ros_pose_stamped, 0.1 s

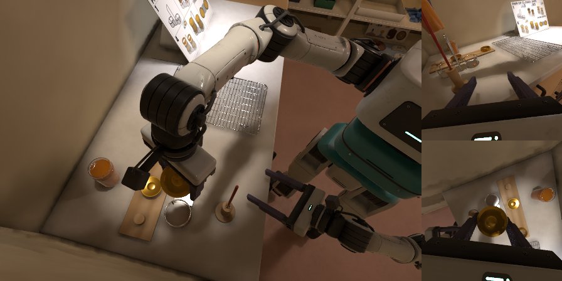R 597 -333 1149, 6 0 -100, 7 -100 0, 73. L 401 -212 967, 11 -92 -37, -99 -12 0, 92. Base. Camera 671 -190 1621, -36 -32 -88, -71 70 4
right_pose: {position: {x: 0.5971, y: -0.3334, z: 1.1491}, orientation: {x: -0.999, y: -0.033, z: -0.029, w: 0.001}}
right_gripper: {position: 0.0732}
left_pose: {position: {x: 0.4013, y: -0.2124, z: 0.9672}, orientation: {x: 0.620, y: -0.551, z: 0.418, w: 0.372}}
left_gripper: {position: 0.0917}
base: {forward: 0.0000, left: 0.0000, turn_left: 0.000}

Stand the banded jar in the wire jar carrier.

right_pose: {position: {x: 0.5922, y: -0.3366, z: 1.1649}, orientation: {x: -0.998, y: -0.050, z: -0.046, w: 0.006}}
right_gripper: {position: 0.0635}
left_pose: {position: {x: 0.4010, y: -0.2122, z: 0.9674}, orientation: {x: 0.620, y: -0.551, z: 0.418, w: 0.372}}
base: {forward: -0.0001, left: 0.0001, turn_left: 0.000}
